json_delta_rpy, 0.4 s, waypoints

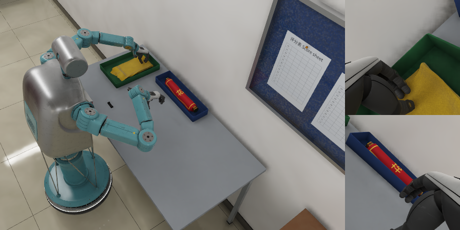R 525 -189 892, 11 0 -99, 99 0 11, 69, tips 15 5 124, 21 89 126, 4 89 126. L 727 265 800, 0 0 -100, -100 -2 0, 13, tips 15 -32 124, 21 -59 125, 4 -60 125. Base. Camera -172 -1247 2324, 40 50 -77, 82 -57 5

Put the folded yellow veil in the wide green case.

{"right": {"position": {"x": 0.2, "y": 0.3, "z": 0.2}, "thumb": {"thumb_x": 0.0, "thumb_y": -0.1, "thumb_z": 0.0}, "index": {"index_x": 0.0, "index_y": 0.2, "index_z": 0.0}, "middle": {"middle_x": 0.0, "middle_y": 0.2, "middle_z": 0.0}}, "left": {"position": {"x": 0.0, "y": 0.9, "z": 13.7}, "rotation": {"roll": 0.1, "pitch": 0.0, "yaw": 0.0}, "grip": 0.16, "thumb": {"thumb_x": -0.3, "thumb_y": 0.3, "thumb_z": 0.6}, "index": {"index_x": 0.9, "index_y": -4.1, "index_z": 0.3}, "middle": {"middle_x": -1.0, "middle_y": -2.3, "middle_z": 0.2}}, "base": {"forward": -0.1, "left": -0.2, "turn_left": 0.0}}
